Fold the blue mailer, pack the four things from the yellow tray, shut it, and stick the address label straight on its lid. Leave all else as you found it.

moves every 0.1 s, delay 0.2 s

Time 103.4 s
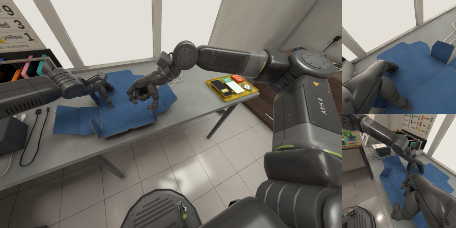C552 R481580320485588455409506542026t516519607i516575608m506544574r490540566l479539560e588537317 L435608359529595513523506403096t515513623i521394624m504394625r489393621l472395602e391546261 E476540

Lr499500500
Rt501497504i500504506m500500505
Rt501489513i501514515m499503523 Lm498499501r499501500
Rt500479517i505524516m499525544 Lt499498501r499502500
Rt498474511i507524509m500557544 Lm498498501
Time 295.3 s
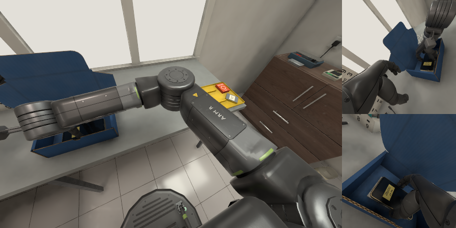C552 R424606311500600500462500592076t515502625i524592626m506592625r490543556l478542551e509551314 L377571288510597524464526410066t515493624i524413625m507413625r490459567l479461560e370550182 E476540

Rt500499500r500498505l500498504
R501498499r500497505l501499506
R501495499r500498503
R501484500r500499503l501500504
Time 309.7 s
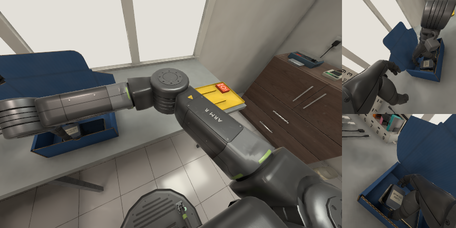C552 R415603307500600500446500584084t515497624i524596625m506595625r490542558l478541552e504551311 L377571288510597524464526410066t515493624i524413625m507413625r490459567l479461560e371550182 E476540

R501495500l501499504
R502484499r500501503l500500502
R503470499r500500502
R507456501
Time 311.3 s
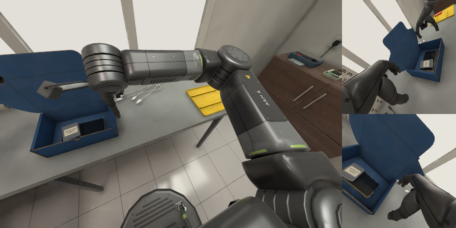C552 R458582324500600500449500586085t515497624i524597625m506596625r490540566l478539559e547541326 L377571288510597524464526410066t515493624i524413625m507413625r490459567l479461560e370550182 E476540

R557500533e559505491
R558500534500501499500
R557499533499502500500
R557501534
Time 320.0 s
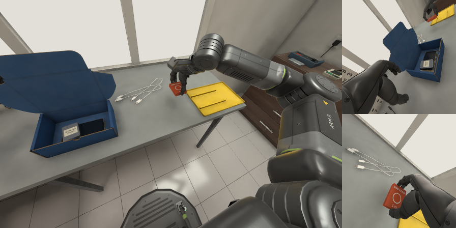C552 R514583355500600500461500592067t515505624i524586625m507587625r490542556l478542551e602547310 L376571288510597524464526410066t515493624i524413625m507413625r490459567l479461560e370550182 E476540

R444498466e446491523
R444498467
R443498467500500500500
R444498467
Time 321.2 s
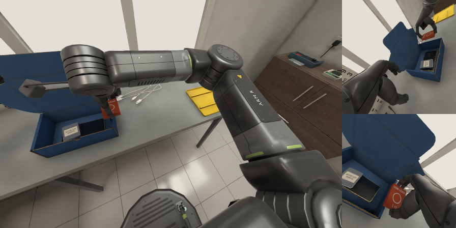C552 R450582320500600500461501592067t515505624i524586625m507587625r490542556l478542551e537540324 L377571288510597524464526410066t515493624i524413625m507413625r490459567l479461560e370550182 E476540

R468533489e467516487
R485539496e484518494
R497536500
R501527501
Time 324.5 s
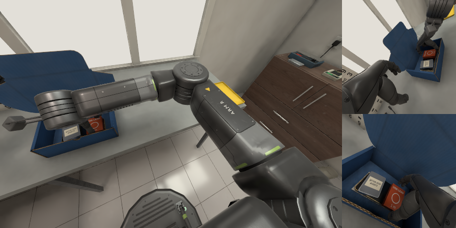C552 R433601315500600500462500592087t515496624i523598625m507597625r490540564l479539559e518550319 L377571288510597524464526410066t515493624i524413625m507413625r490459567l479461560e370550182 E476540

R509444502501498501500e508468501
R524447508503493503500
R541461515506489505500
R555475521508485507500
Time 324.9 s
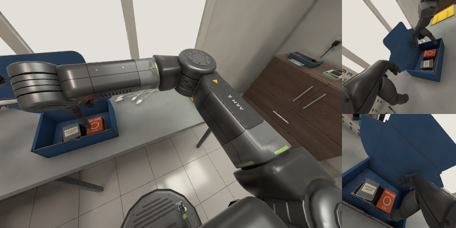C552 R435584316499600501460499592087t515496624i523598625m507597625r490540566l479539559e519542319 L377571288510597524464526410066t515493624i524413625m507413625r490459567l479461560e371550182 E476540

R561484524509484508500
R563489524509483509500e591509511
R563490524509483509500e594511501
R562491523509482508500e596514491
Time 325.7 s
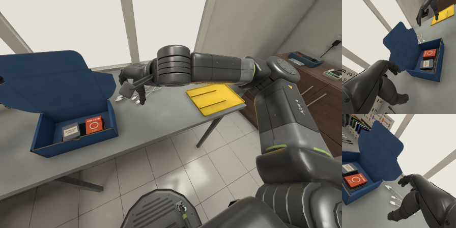C552 R476571332476595519430469564087t515496624i523598625m507597625r490540566l479539559e578544322 L377571288510597524464526410066t515493624i524413625m507413625r490459567l479461560e370550182 E476540

R535495514505491505500
R517497508503495503500
R507498503
hold
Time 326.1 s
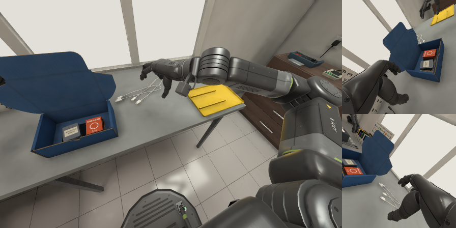C552 R492569339465591523424458550087t515496624i523598625m507597625r490540566l479539559e604549309 L376571289510597524464526410066t515493624i524413625m507413625r490459567l479461560e369550182 E476540

hold
hold
B498503500
B494513500
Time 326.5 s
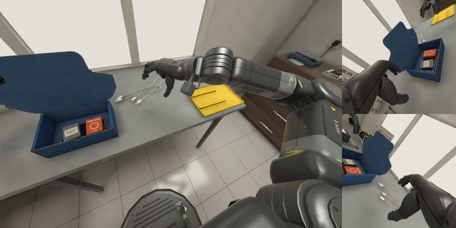C552 R493569339464591523424458549087t515496624i523598625m507597625r490540566l479539559e606549307 L376571289510597524464526410066t515493624i524413625m507413625r490459567l479461560e370550182 E476540

R500499499 B487527500
B480541500
B474550501
B472555501
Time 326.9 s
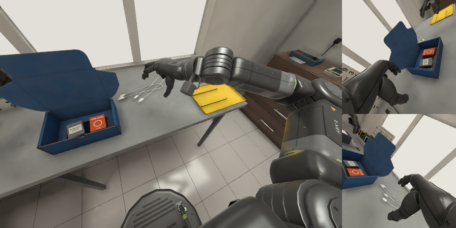C552 R493569338464591523424458549087t515496624i523598625m507597625r490540566l479539559e606549307 L376571288509597524464525410066t515493624i524413625m507413625r490459567l479461560e370550182 E476540

B473554501
B475549500
B480540500
B486528500
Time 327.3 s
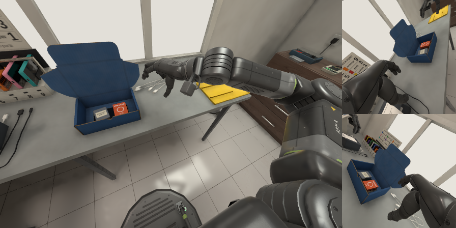C551 R493569339465591523424458549087t515496624i523598625m507597625r490540566l479539559e609549310 L376571289510596524464526410066t515493624i524413625m507413625r490459567l479461560e372550185 E476540

B493514500
hold
hold
hold
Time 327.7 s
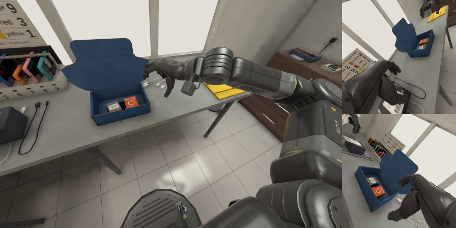C551 R494569340465591523424458549087t515496624i523598625m507597625r490540566l479539559e608549308 L377571289510596524464526410066t515493624i524413625m507413625r490459567l479461560e371550184 E476540

hold
hold
hold
hold
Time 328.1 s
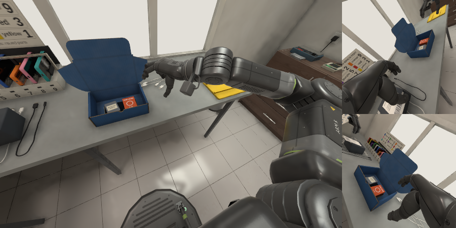C552 R493569339464591523424458549087t515496624i523598625m507597625r490540566l479539559e606549307 L376571289510597524464526410066t515493624i524413625m507413625r490459567l479461560e370550182 E476540

hold
E506500
E527500
E559500
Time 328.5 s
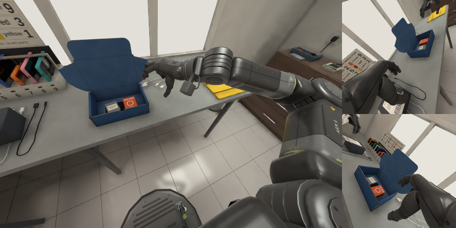C552 R493569339464591523424458549087t515496624i523598625m507597625r490540566l479539559e606549307 L376571289510597524464526410066t515493624i524413625m507413625r490459567l479461560e370550182 E476540

E590500
E607500
E602500
E576500
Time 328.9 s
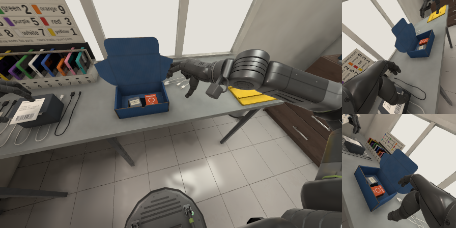C553 R518569337471591531437458565087t515496624i523598625m507597625r490540566l479539559e621548280 L393571315515597521445526421066t515493624i524413625m507413625r490459567l479461560e362550213 E489540

hold
hold
hold
hold
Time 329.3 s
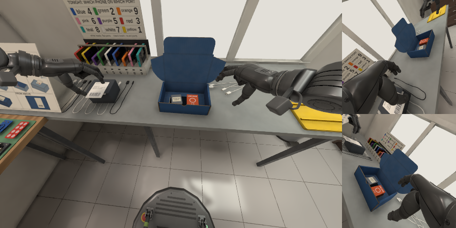C553 R549569326481591538459458581087t515496624i523598625m507597625r490540566l479539559e630548241 L423571342521597516424526441066t515493624i524413625m507413625r490459567l479461560e363550254 E507540

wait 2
R502499501501500500500t500502500i500499500m500499500 L504499501501499499500
R513499512504502501500t500506500i500494500m500495500 L521498510504497497500
R525500524507503503500 L540498520508494493500
R535500533509504504500t500506500i500495500m500495500 L554497527510492491500
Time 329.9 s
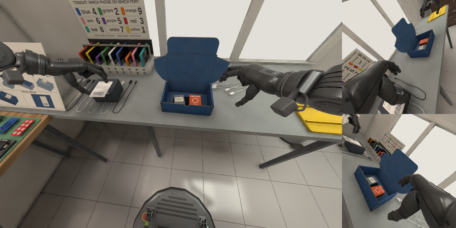C553 R550569326482591538460458581086t515496624i523598625m507597625r490540566l479539559e630548239 L425571343521596516423526442066t515493624i524413625m507413625r490459567l479461560e364550256 E508540

R537501535509505504500t500505500i500494500m500495500 L557497529511491490500
R533499537510505504500t500501500i500499500m500499500 L558497529512491490500
R527498540510505504500t500506500i500497500m500498500r500500499 L557496529512492490500
R519497543511505504500t500502500m500498500r499500500 L554496533512492490500
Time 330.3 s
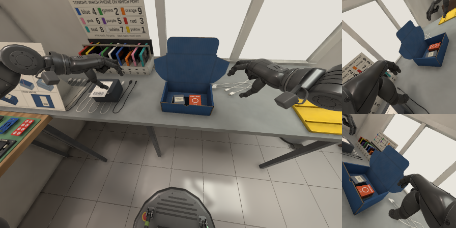C553 R561569337480586548465449578072t515504624i523590625m507591625r490540566l479539559e631551237 L442570353528592528432540439066t515493624i524413625m507413625r490459567l479461560e366552264 E508540

R511495546511505504500t500504500i500497500 L551494538512491490500
R501493547511505504500t500499500i500499500m500498500r500500501e486514532 L544493544512491489500e530517542
R494491547510505504500 L538490549512491489500
R490490547510505504500 L532489553512491490500
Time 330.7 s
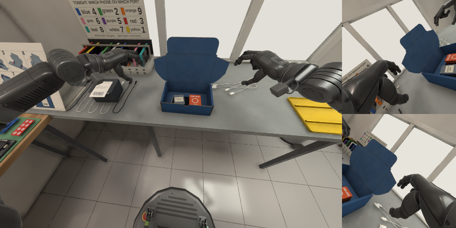C553 R569568353480578560473437573066t515507624i523587625m507588625r490540566l479539559e629555242 L462569365536583544444556439066t515493624i524413625m507413625r490459567l479461560e374556278 E508540

R490491545509505504500 L528489552512491490500
R493494532507504503500 L520492539509493493500
R496496518505503502500 L511496523505495496500
R498496505
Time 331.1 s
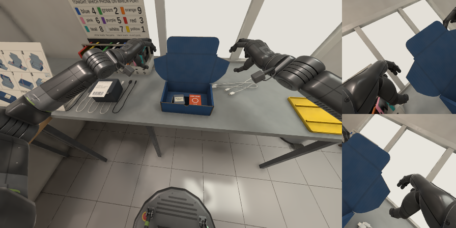C553 R567565371480569570480427566066t515506624i523587625m507588625r490540566l479539559e622561255 L476564384541570558459571443066t515493624i524413625m507413625r490459567l479461560e388565292 E508540

L500497501
hold
hold
hold
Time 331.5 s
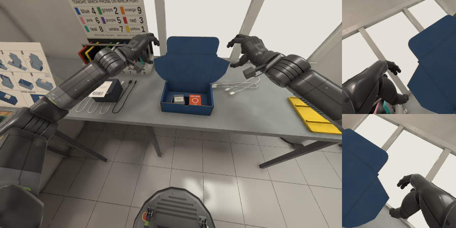C553 R566563376480565573483424563066t515506624i523587625m507588625r490540566l479539559e619565259 L479563390541566563464575444066t515493624i524413625m507413625r490459567l479461560e394569295 E508540

hold
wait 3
R492499500 L507499498
R485498501 L514498497
R484498500 L514498497
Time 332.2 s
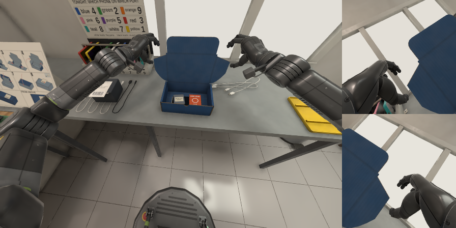C553 R566564376481565573483424563066t515506624i523587625m507588625r490540566l479539559e619565259 L479563390541566563464575444066t515493624i524413625m507413625r490459567l479461560e394569295 E508540

R491498498 L507498497
R496500491 L501499491501500500500
R496500484 L500499483
R496500479 L499500478
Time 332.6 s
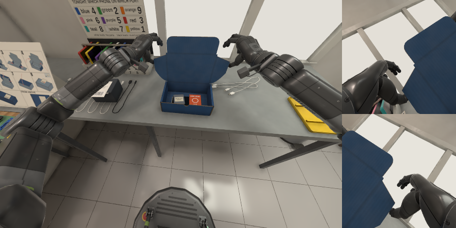C553 R562563376481566573483424563066t515506624i523587625m507588625r490540566l479539559e617566261 L483563389540566563464575444066t515493624i524413625m507413625r490459567l479461560e396570296 E508540

R496499479 L498500478
R496500483 L499500483
R496499488e503498495 L501499488
R494500489499500501500e502498497 L504499488498500499500
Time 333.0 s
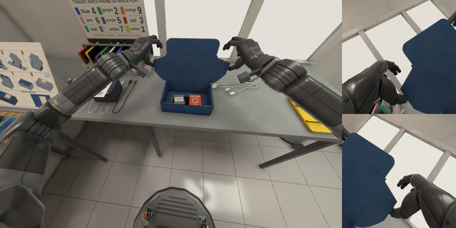C553 R560564370481565573483424563066t515506624i523587625m507588625r490540566l479539559e619568258 L483564383541566564464575445066t514493624i524413625m507413625r490459567l479461560e394573294 E508540

R490499488497501502500 L507500485497499498500
R486500488493502506500 L510500485492498496500t503500501
R485499492489503510500t505501501 L512499488488497494500
R485500496486504513500t508502501 L513500492483496492500t509499501
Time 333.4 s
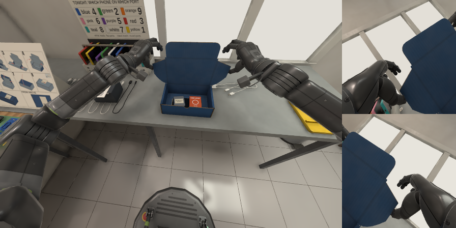C553 R558564366481566572484425564067t511506624i523587625m507588625r490540566l479539559e620568256 L483564378541566563465575444066t511494624i524413625m507413625r490459567l479461560e392574292 E508540

R486501498484505514500t510503501 L513502495481495490500t511497501e513496512
R488504500483505514500t511503501 L511504497480495490500t510497501
R489504500484504514500t509503501 L510505498480496491500t508497501
R490504500485503513500 L510504497482497492500
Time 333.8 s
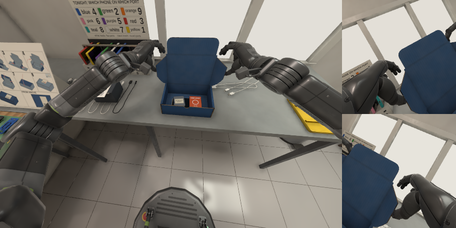C553 R554565364474574562497435576067t512505624i523587625m507588625r490540566l479539559e618567259 L487565375544574551473565429068t513495624i524413625m507413625r490459567l479461560e395573295 E508540

R491503499487502511500 L509503497484498493500t504498500
R493501499491501507500 L506501497490499495500
Rt503501500
Rt503500500 L501498498499499499500t503499500
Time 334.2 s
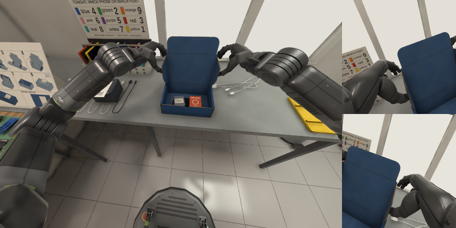C553 R550567364464579549510451587065t517507625i523587625m507588625r490540566l479539559e616565263 L490567373550579535482549415065t517493625i524413625m507413625r490459567l479461560e399572298 E508540

Rt502500499 Lt502499500
hold
hold
R498496499501496502500t501500500 L503496499500504498500t502500500
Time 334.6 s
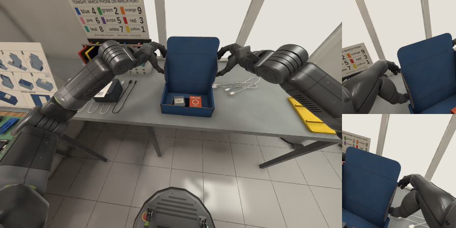C553 R549567363462580546511455588065t517507625i523587625m507588625r490540566l479539559e615565263 L491567373551580532484546413065t517493625i524413625m507413625r490459567l479461560e400572298 E508540

R496493500502492504500 L505493499501509496500
R495492499503489505500t501499500 L506491498502511495500t502500500
R494493498503488504500 L506492496503511496500
R495496495504489502500 L506496493503511497500t502499500
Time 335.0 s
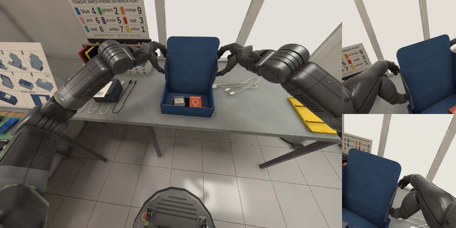C553 R548566363458579545508454588066t515506624i523587625m507588625r490540566l479539559e616565263 L492566373554579529480546413066t516494625i524413625m507413625r490459567l479461560e399571298 E508540

R494499493504489501500t503501501 L505500490503511499500
R494503490504490499500 L504504488504510500500
R494506489504490498500t503502501 L503506487504510501500
R494508487504490497500e505498493 L503508486505510501500
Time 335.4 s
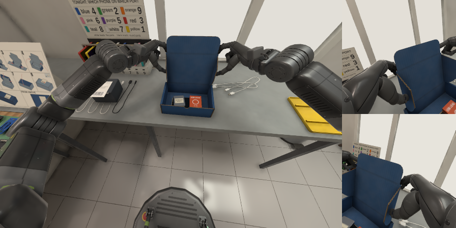C553 R546565362449575542496450586068t514505624i523587625m507588625r490540566l479539559e617565261 L494565370561576524470550419066t515494624i524413625m507413625r490459567l479461560e398571297 E508540

R494508487504491497500t503502500e505498494 L503508486505510502500t503499500
R494508488504491497500 L503509487505509502500
R494509489503492497500t503501500 L502509488504508502500
R495509490503492496500 L502508489504507503500
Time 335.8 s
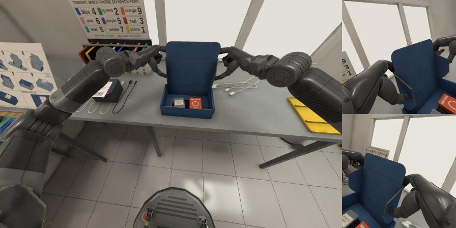C553 R544568358447575539484446582066t515506625i523587625m507588625r490540566l479539559e619564259 L495568366563575521459554427065t515493624i524413625m507413625r490459567l479461560e395572295 E508540

R495508490503493496500 L502508489504507504500e496498497
R495509490503493495500 L502509490504507505500
R495509490502493494500t501499500 L502510490504507505500t502501500
R495510491502493493500 L502511490504507506500
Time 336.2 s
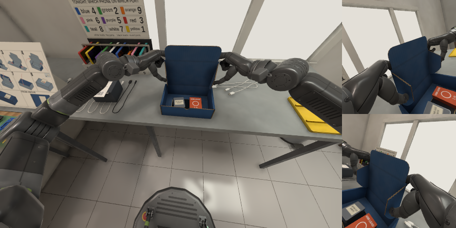C553 R542571354447576536472444578065t516507625i523587625m507588625r490540566l479539559e620564257 L496571362562577518450556434065t516493624i523413625m507413625r490459567l479461560e393572294 E508540

R496511490502492492500 L502512489504508506500t501501500i500499500
R496512489503492492500i501500500 L501512489504508507500
R496514488503492492500 L501513487504508507500
R496515486503491490500t501500500 L500514485506509509500
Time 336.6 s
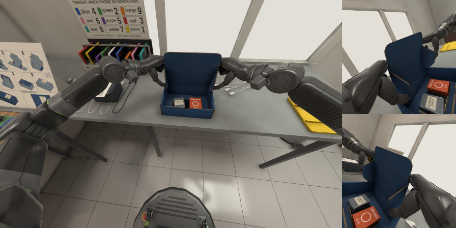C553 R540575351450580534461445573066t516506624i523587625m507588625r490540566l479539559e620565256 L496575358558580517440555443066t516494624i523413625m507413625r490459567l479461560e392572293 E508540

R496516483503491487500t500499500 L498515482507509512500t500499501
R499513481503491483500 L495513482508509515500
R502511480503492481500t500501500 L492510482508508518500i501502500
R505509481503492479500i500497501 L490508483508508519500t500499500m500501500
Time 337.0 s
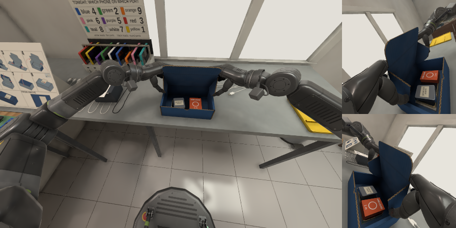C553 R539581346457585531446448566068t516506624i524589625m507588625r490540566l479539559e621566255 L496581353550585517428552454069t516495624i523411625m507413625r490459567l479461560e392572292 E508540

R506508482502492480500t499501500i500496501e503487500 L490507485507507518500t500494500i500506501m500504500r500500498l500500499
R504505488501495487500i499494501 L493505490504505512500r500500497l500500498
R502502494500498494500i499493500 Lt500494500r500500497l500500497
Ri499494500 Lt499504499i500502500m500497500r500500501l500500501
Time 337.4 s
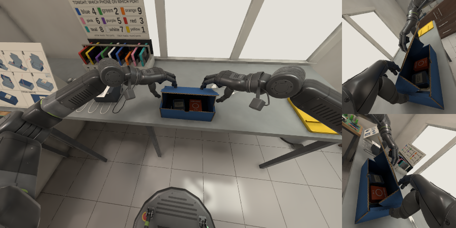C553 R541585340476592531428462558069t516506624i524592625m507588625r490540566l479539559e622562255 L492585348532592522413538467066t516493625i524410625m506414625r490459566l479461559e390569292 E508540

Ri500494500 L500499499m500496500
Ll500500502
R503487499i500495500 Lt500502500i500503500
R509465500i500495500
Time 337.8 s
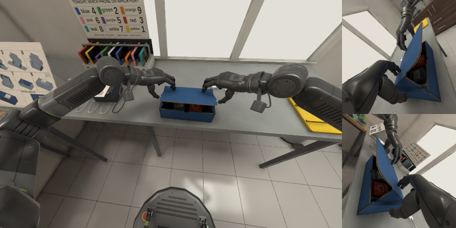C553 R542586338481593530425466556067t515506624i523588625m507588625r490540566l479539559e622561255 L491586346528593523411534469065t515492624i524411626m507414625r490460565l479461559e390568292 E508540

R504448497496502500500
R486447492490505499500i500502500
R465458486484508499500i500504500e479467531
R453467484481510498500 Li500503499
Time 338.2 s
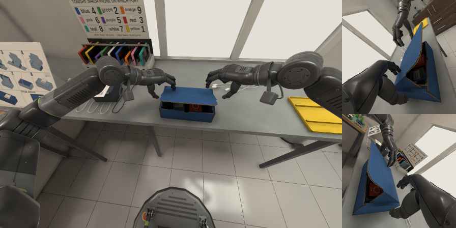C553 R544576338481594529425467558065t515506624i523583625m507587625r490540566l479539559e622557255 L491585346528593523411534469067t515494624i524412625m507413625r490460566l478461559e390568292 E508540

R449476483480510498500
R448484482480510499500
R459492486484508499500 Li500502500
R477498491 Li500502501
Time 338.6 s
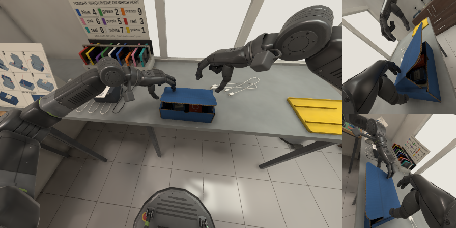C553 R529564333484598510432482571066t515506624i523587625m507587625r490540566l479539559e614546268 L491586347528593523411534469066t515494624i524413625m507413625r490460566l478461559e390568293 E508540

R493501497
hold
R501500499
hold
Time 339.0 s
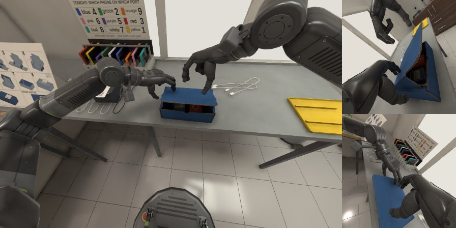C553 R519562329485599497437493578066t515506624i523587625m507587625r490540566l479539559e606541275 L491586347528593523411534469067t515494624i524413625m507413625r490460566l478461559e390568292 E508540

hold
hold
Li500501500
R501500499
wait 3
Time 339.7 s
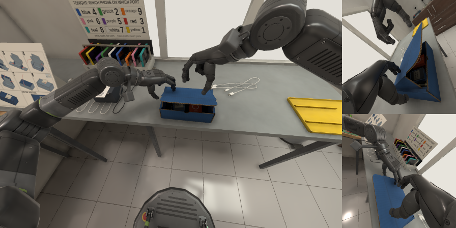C553 R519563329485599497437493578066t515506624i523587625m507587625r490540566l479539559e606542275 L491586347528593523411534469066t515494624i523413625m507413625r490460566l478461559e390568293 E508540

Li501501500
Rt500498500i500503500m500501500r500500501
Rt500493501i499509501m499506501r500499513l501498505
Rt501491501i498512501m498512501r498511539l501501526
Rt501489500i498514499m498515500r496545553l497524546
Rt500488498m498513499r496565540l491559539
Ri499505498r499548517l491560518 Li501501501
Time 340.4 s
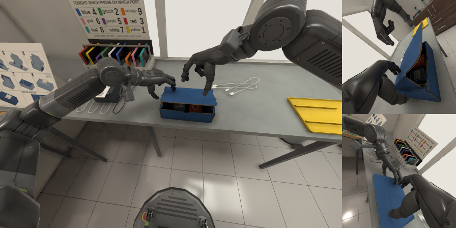C553 R519563329485599497437493578080t515500625i523596626m506593626r490539582l480536568e606542275 L491586347528593523411534469067t515494624i524413625m507413625r490460566l478461559e390568292 E508540

Rr501521501l496537499
Rm500501500r501511498l501513495
R500501499l501508496 Li500501500
R500512500500501500500
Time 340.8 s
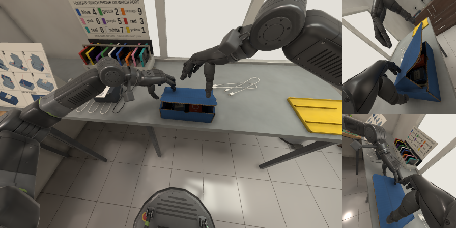C553 R519563329485599497437493578096t515489623i521602625m504606625r487598623l471597606e606542275 L491586347528593523411534469067t515494624i524413626m507413625r490460566l478461559e390568292 E508540

R500525500 L500499502
R499533497e506515497 L499494514501502501500
R499533492e506514496 L501490529501504501500
R499533489e507514495 L515491538502510500500
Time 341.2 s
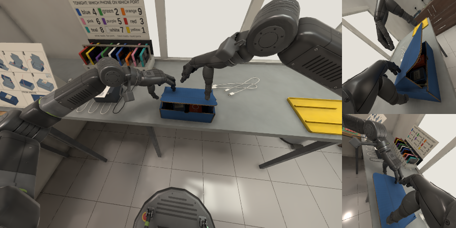C553 R519567329485599497438493578096t515488623i521601626m504606625r487607622l472604602e607544275 L491586347528593523411534469067t515494624i524413626m507413625r490460566l478461559e390568293 E508540

R500533489 L530498540502516500500i500500499
R500533491501501502500 L543505538503521500500
R501531493503502503500 L547507536503522500500i500499500
R503527495506503505500 L546508532504521500500
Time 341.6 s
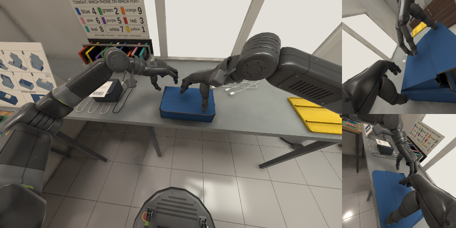C553 R518579326485599497438493578096t515487623i521601626m504606625r487607622l472604602e609549273 L496584359530593521408534480066t515494624i524414626m507413625r490460566l478461559e400568300 E508540

R503522497510504507500 L542509530503519500500
R504517499513502510500 L533518518503516499500
R503514500515497512500 L521532503502511499500e533507503
R503512501513495511500t498503501 L508534490502505500500
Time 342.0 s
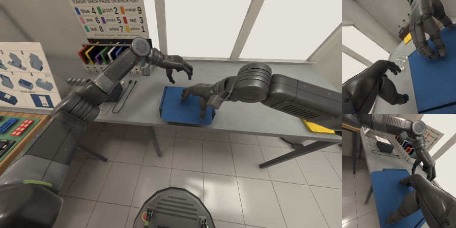C553 R518590325480598504441485580096t515487623i521601626m504606625r487607622l472604602e613556269 L513587371535593515406534507067t515494624i524413626m507413625r490460566l478461559e427568310 E508540

R501509502510495508500t496505501 L500523486
R500506502506496505500 L498509487
Rt496505501 L497501493500500500500
R499500501499502499500t496505502 L499499497
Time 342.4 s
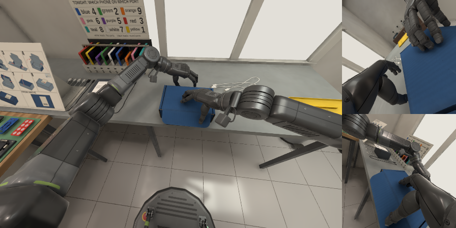C553 R519593326468593517442466574096t518486622i521601626m504606625r487607622l472604602e617564262 L519598370537592513408534517067t515494624i524413626m507413625r490460566l478461559e433572310 E508540

R496495499493508494500
R493490498489512491500t495505501
R492488496488513490500t496505501e481481526
R494490495491516493500e484484520
